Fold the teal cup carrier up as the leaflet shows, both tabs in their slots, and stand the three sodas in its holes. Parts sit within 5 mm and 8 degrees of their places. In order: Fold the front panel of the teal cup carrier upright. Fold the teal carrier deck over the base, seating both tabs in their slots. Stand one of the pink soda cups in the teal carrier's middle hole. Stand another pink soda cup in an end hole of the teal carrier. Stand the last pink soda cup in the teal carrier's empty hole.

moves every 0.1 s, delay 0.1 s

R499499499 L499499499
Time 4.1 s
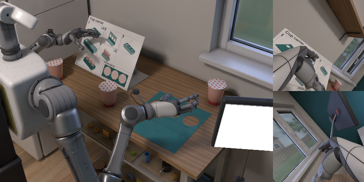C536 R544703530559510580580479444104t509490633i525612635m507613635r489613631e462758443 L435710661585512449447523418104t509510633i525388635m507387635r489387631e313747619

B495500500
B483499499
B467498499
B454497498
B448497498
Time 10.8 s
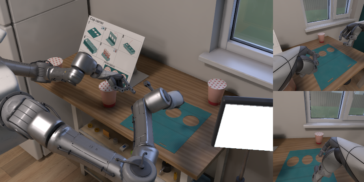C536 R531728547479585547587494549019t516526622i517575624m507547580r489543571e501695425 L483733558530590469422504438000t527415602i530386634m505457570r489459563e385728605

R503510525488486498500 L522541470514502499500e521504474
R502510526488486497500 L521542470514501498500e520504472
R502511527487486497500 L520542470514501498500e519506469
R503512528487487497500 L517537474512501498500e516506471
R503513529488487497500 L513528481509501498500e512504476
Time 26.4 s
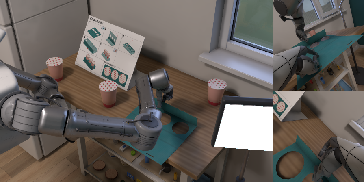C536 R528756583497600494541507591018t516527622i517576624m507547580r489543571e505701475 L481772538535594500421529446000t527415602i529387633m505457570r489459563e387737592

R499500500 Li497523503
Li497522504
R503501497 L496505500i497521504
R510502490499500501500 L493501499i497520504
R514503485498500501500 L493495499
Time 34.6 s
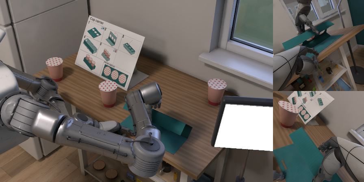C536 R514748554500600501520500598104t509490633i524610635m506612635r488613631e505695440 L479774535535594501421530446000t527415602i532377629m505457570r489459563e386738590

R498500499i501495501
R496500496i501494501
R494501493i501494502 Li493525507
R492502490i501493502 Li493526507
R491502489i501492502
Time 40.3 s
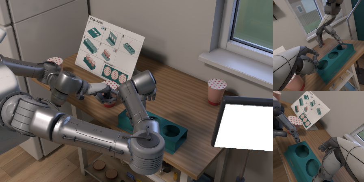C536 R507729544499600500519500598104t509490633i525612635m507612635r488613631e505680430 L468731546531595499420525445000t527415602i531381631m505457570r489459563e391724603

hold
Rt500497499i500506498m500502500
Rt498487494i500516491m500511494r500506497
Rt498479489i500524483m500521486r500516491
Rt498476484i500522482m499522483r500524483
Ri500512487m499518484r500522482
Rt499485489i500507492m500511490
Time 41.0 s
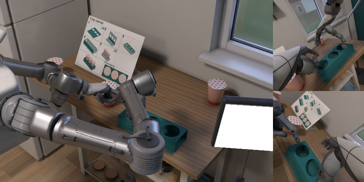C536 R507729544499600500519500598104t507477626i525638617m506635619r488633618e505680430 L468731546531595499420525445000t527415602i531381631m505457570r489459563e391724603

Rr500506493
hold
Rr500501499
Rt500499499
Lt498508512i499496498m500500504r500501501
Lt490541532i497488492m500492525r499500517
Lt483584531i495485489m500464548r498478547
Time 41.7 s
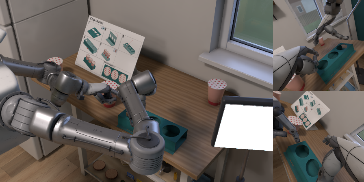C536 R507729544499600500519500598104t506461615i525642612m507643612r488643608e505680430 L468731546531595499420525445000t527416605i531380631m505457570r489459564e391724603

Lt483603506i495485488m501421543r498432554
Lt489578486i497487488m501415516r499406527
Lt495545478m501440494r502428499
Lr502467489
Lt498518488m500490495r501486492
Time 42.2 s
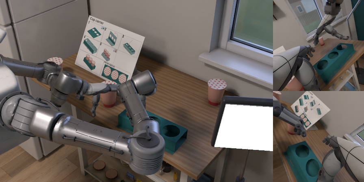C536 R507729544499600500519500598104t506461615i525642612m507643612r488643608e505680430 L468731546531595499420525445104t508521626i525359613m506367617r488372617e391724603

Lr500491495
Lm500498499
Lt500503496
hold
Rt500501500i500498502m500497502r500498502 L497498503t500499500i500503503m500503502r500503503
Rt500503502i500495505m500495505r500495505 L494496513498499501500t500497502i500506505m500505505r500506505
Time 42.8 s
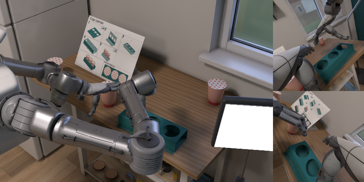C536 R507729544499600500519500598104t506461615i525642612m507643612r488643608e505680430 L468731546531595499420525445104t506539615i525358612m506357612r489357609e391724603

Rt500504503m500495505 L490493525496497503500t500496503i500506505m500505505r500506505
Rt501506504i500496505m500496505r500495505 L485490538493496505500t501494504i500505505m500505505r500505505e477498522
Rt500502501i500498502m500498502r500496504 L480489547492496505500t500499501i499500500m500501500r500503503e469497528
Rt499504502i500498501m500498500 L478488550492495505500t499495503i500503501m500502500e466497528
R497499502500501500500t500501501i500498502m500498502 L478488550492495504500t500498501i500502501m500502502e465497525
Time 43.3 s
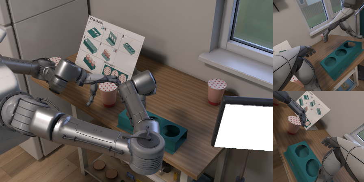C536 R507729544499600500519500598104t506466618i525636618m507637619r488636615e505680430 L462728561525596492422515439104t506534618i525364619m506364619r489364616e381724612

R493498507500503500500t499505503i500497502m500498501 L478489549492495503500t499495502i500503502m500501501e463497523
R487499515500505502500t500501500i500501500m500501500 L476490550493494503500t500501499i500499500m500500501e461497522
R480499524500508503500t500499499i500499500m500500501 L474491550494494503500i500499501m500500501e460496520
R476500529500510504500t500498499 L473493548494495502500t500502499i500499500e457496518
R474500531500511504500i500499501m500499501 L472494547495495501500m500501501
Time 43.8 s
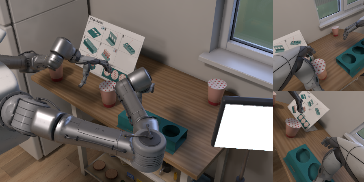C536 R502729550496600500527500596104t507469620i525635619m507636619r488635616e506684437 L450722587521596480428501431104t506532620i525365619m506365620r489365616e360722624

R474500531501512504500 L470495546496495500500
R475499531501512503500 L468497545496495499500
R474499531502512503500 L466498544497495499500
R474500531503512503500 L464500543498495499500
R475500530503512503500 L463502541499496499500
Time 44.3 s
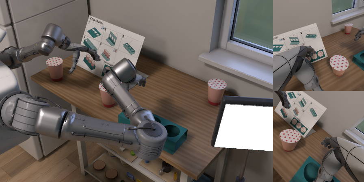C536 R488729567489599503547502588104t506468619i525634620m507635621r488635616e508694458 L434720612523594474434495425104t506532619i525366620m506366621r489365616e334721630

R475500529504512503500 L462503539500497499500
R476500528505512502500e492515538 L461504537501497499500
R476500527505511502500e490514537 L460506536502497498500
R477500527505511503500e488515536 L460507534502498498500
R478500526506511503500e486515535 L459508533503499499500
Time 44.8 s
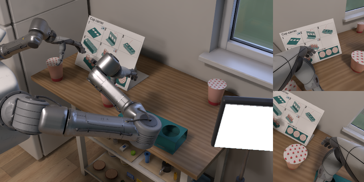C536 R475729583486598513565499576104t506468619i525634620m507635620r488635616e504703479 L414723633527593475438497421104t506532619i525366620m506366621r489365616e306719627

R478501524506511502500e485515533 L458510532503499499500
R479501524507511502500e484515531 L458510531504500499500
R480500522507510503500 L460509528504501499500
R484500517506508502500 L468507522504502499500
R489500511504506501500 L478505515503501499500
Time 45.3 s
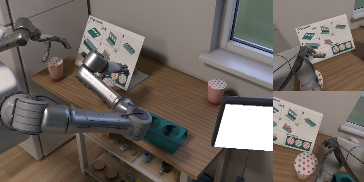C536 R464729597484595527580496560104t506468619i525634620m507635620r488635616e496711496 L392728650529594480438502422104t506532619i525366620m506366621r489365616e282716618

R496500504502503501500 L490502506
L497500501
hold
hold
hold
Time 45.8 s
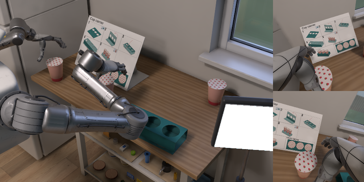C536 R461730601485594531583495556104t506468619i525634620m507635620r488635616e493713499 L386729655530594482437505422104t506532619i525366620m506366621r489365616e276715614

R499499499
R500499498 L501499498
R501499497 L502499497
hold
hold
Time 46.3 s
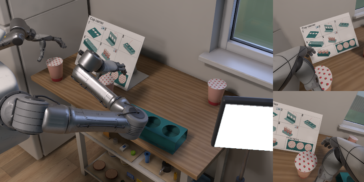C536 R461730601485594531583495556104t506468619i525634620m507635620r488635616e493713499 L386730655530594482437505422104t506532619i525366620m506366621r489365616e277715615

hold
R495501511
R491502524
R489502530
R490502527e489494524
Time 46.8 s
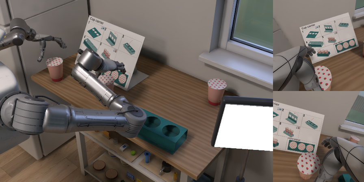C536 R460730605484594531583495556104t506468619i525634620m507635620r488635616e491713504 L387729654530594482437505422104t506532619i525366620m506366621r489365616e277715615

R494501515e493496514
L500498498
hold
hold
R500509499t500501503i500498502m500498502r500498502
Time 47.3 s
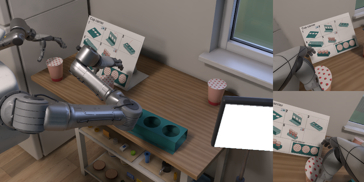C536 R457731613484594531583495556104t506468619i525634620m507635620r488635616e488712510 L387729654530594482437505422104t506532619i525366620m506366621r489365616e277715615

R500518500t500506506i500495504m500494504r500495504
R500521499i500494504m500494504r500495504
R500520498t500505503i500494504m500495504r500495504
R500519498i500496504m500496504r500495504
R500517499i500497503m500495503r500495504e498507497
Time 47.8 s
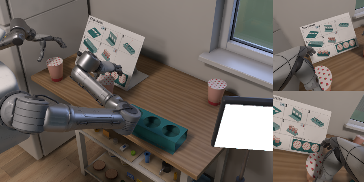C536 R457741613485594531583495556104t507474626i525627625m507628626r489629622e486718508 L386730655530594482437505422104t506532619i525366620m506366621r489365616e277715615

R500511499i500495503m500494503r500495504e499503499
Rt500501500i500493504m500495504r500494504
Rt500503500m500496503r500494504
Rt501504501i500496503m500496503r500494503
Rt501504501i500495503m500495503r500494503
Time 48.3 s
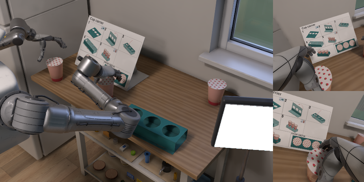C536 R457745613485594531583495556104t507476626i525620631m507621631r489620628e486718507 L386730655530594482437505422104t506532619i525366620m506366621r489365616e277715615

Rt501504502i500495503m500495503r500494503
Rt501505503i500494503m500495503r500495502
Rt501505503i500494502m500494501r500495501
Rt501505503i500494501m500494500r500495500
Rt501505503m500495500r500495500
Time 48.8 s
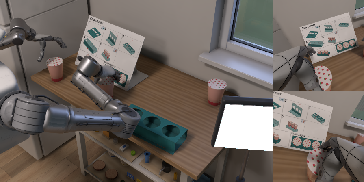C536 R457745613485594531583495556104t508485630i525610635m506612635r489611631e486718507 L386730655530594482437505422104t506532619i525366620m506366621r489365616e277715615

Rt501505502i500495500m500494500r500495500
Rt501506502i500494500m500494500r500495500
Rt501505501i500495500m500494500r500495500
Rt501506501i500495500m500494501r500495500
Rt501506500i501500500m500494500r500495500
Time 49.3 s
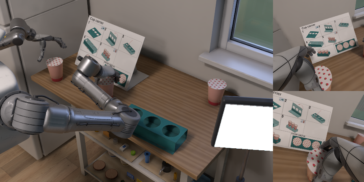C536 R457745613485594531583495556095t509492633i525603635m506603635r489603631e486718507 L386730655530594482437505422104t506532619i525366620m506366621r489365616e277715615

Rt501505500i500501500m500495500r500495500
Rt501505500m501500500r500495500
Rt501506500m500501500r500495500
Rt501506500r500495500
Rt500501500i500498500m500499500r499500500
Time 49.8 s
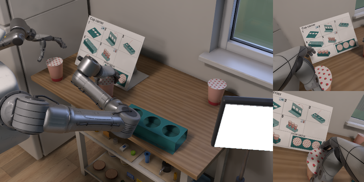C536 R457745613485594531583495556083t511503634i525603635m506601635r489595631e486718507 L386730655530594482437505422104t506532619i525366620m506366621r489365616e277715615

Rt500508501i500494501m500497500r500498500
Rt500516501i500489501m500494500r500497500
Rt500522500i499488501m500493500r501496500
Rt500521500r500495500
R500498499t500522499i499488501m500491500
R500493499t500521499m500491499
R501485497t500521499
R507476491t500521499r501495500
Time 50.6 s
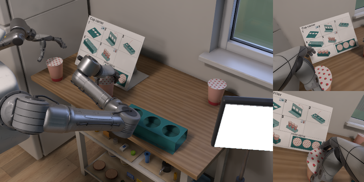C536 R457743613484594531583495556077t511505634i525599636m506599636r488595631e486718507 L387730655530594482437505422104t506532619i525366620m506366621r489365616e277715615

R514471482t500521499
R523473472500499500500t500522499e521486476
R529477465t499522499e523486468
R532481463500499500500t499522499e523488461
R532482462500498500500t499522499e520488459
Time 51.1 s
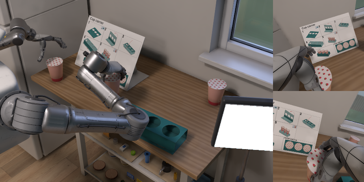C536 R467731601484594531582495557077t511505634i525599636m506599635r489595632e494713498 L387729655530594482437505422104t506532619i525366620m506366621r489365616e277715615

R533484462t499522499e518488457
R533486461499499500500t499522499e516487455
R533489461499499500500t499522499e513488454
R533492461500499500500t499522499e510488452
R534495461500499500500t499522499e508487450
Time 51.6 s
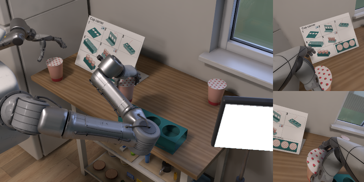C536 R485725582483594531581495559077t511505634i525599636m506599635r489595632e503707474 L386730655530594482437505422104t506532619i525366620m506366621r489365616e277715614

R534497460t499522499e505486449
R533498460500499499500t499522499e501486450
R534498460500498499500t499522499e498485450
R533498461t498522499e497480453
R532498462499499500500t498522499e495480457
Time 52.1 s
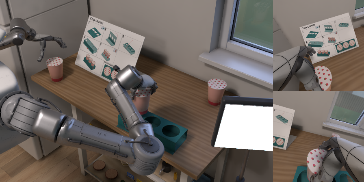C536 R503725561483594531579495561077t511505634i525599636m506599635r489595632e505700446 L387729654530594482437505422104t506532619i525366620m506366621r489365616e277715614

R526497469t498522499e495482466
R519497477t498522499
R510498488t498522499
R503498495t498522499
Rt498522499
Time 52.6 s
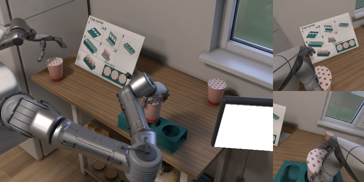C536 R514725549482594530579495562077t511505634i525599636m506599635r489595632e503692429 L387729654530594482437505422104t506532619i525366620m506366621r489365616e277715615

Rt498522499
R499498499t498522499i498490500
R499502499t498522499r501495500
R499508499t498522499
R499515499t497522499i499490501
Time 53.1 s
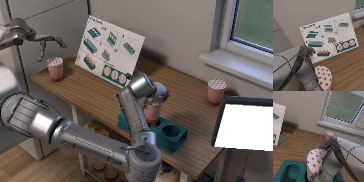C536 R514726549483594530579495561077t511505634i525598635m506599635r489595632e503692429 L387729654530594482437505422104t506532619i525366620m506366621r489365616e277715615

R499519499t497522499
R499520499t497522499
R499520499t497522499
R499518499t497522499
R499515499t497522499
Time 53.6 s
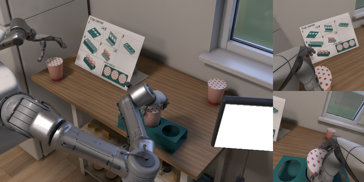C536 R514737549482594530579495561077t511505634i525599635m506599635r489595632e501699429 L387729654530594482437505422104t506532619i525366620m506366621r489365616e277715615

R499512499t497522499
R499510499t497522499
R499508499t496522499
R500504499t496522499
Rt496522499
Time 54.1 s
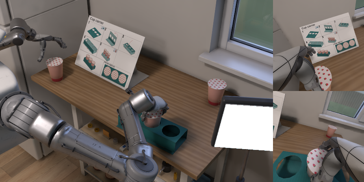C536 R514744550483594530579495561077t511505634i525599635m506599635r489595632e499704429 L387729654530594482437505422104t506532619i525366620m506366621r489365616e277715615

Rt496522499
R499498499t496522499
Rt496522499
R499499499t497516500i499492501m501494500r501497500
Rt499505500i500497500m500498500r500499500
Rt500499500i499500500m500501500r500501500
Ri500501500
Rm500501500r500501500
Rt500501500i500501500m500501500r500501500
Rt500498500i500503500m500503500r500503500
Rt499493500i500507500m500506500r500509500
